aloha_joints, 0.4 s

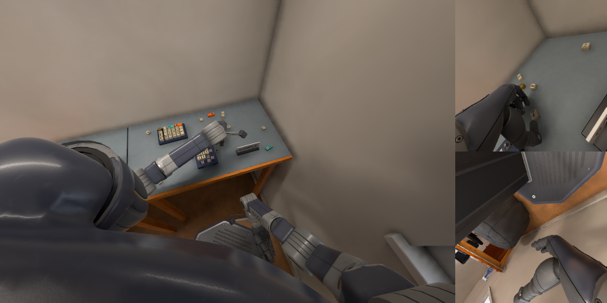R joints -29 20 -38 24 28 -109 8, 108 -149 656, -73 -62 27, -19 -19 -96, 96, tips 15 -12 123, 21 106 124, 4 106 125, -13 107 122, -28 104 102. L joints 57 31 -86 96 -1 -72 54, 516 202 811, 6 2 -100, -95 -29 -6, 21, tips 17 -22 107, 17 -72 108, 6 -44 74, -10 -40 66, -22 -39 60. Torso joints 592. Base. Camera 96 24 1438, 49 18 -86, 34 -94 0
[0.990, 0.547, -1.506, 1.683, -0.009, -1.252, 0.935, 0.21, 0.017, -0.022, 0.107, 0.017, -0.072, 0.108, 0.006, -0.044, 0.074, -0.010, -0.040, 0.066, -0.022, -0.039, 0.060, -0.508, 0.344, -0.656, 0.416, 0.487, -1.904, 0.144, 1.00, 0.015, -0.012, 0.123, 0.021, 0.106, 0.124, 0.004, 0.106, 0.125, -0.013, 0.107, 0.122, -0.028, 0.104, 0.102, 0.592, 0.000, 0.000, 0.000]

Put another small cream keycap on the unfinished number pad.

[1.000, 0.534, -1.518, 1.664, -0.025, -1.226, 0.940, 0.14, 0.018, -0.027, 0.107, 0.018, -0.065, 0.108, 0.006, -0.044, 0.073, -0.010, -0.040, 0.066, -0.021, -0.039, 0.059, -0.510, 0.345, -0.655, 0.414, 0.487, -1.903, 0.144, 1.00, 0.015, -0.012, 0.123, 0.021, 0.106, 0.124, 0.004, 0.106, 0.125, -0.013, 0.107, 0.122, -0.028, 0.104, 0.102, 0.592, 0.000, 0.000, 0.000]
